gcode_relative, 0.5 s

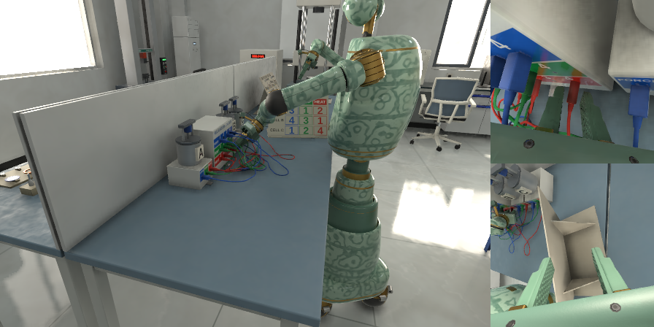R 353 -458 313, 35 55 -75, 26 -83 -49, 50. L 541 185 54, 53 57 -63, 1 -75 -66, 23. Base. Camera 132 1314 499, 28 -87 -40, -95 -31 1

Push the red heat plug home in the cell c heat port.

T2 G91 G1 X-18.8 Y-20.2 Z23.1
